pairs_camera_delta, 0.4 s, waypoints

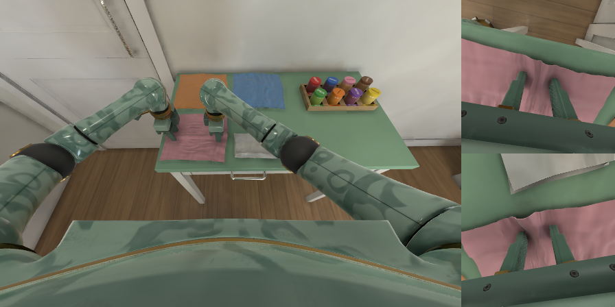R -48 -76 630, 0 47 88, -2 88 -47, 34. L -232 -81 633, 0 47 88, 1 -88 47, 36. Base. Head 0 62. Camera 1354, 0 -47 -88

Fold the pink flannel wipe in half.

R: position x=+1 y=+1 z=+2 rotation rx=+0.0 ry=+0.5 rz=-0.2 grip=-8 | L: position x=+0 y=+3 z=+4 rotation rx=+0.0 ry=+0.1 rz=+0.1 grip=-9 | base forward=+0 left=+0 turn_left=+0.0
